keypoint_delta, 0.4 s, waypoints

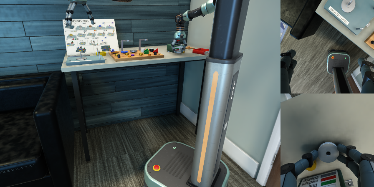R 304 246 1434, 0 100 0, -100 0 -6, 39, tips 0 -27 145, 12 29 147, -12 28 147. L -310 19 1005, 0 100 0, 62 0 79, 126, tips 0 75 145, 12 -74 147, -12 -74 147. Base. Camera 1124, 0 39 92, 100 1 0

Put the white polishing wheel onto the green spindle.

R483374561485500509516500492t500509498i500492499m500492498 L500500500 B500500500
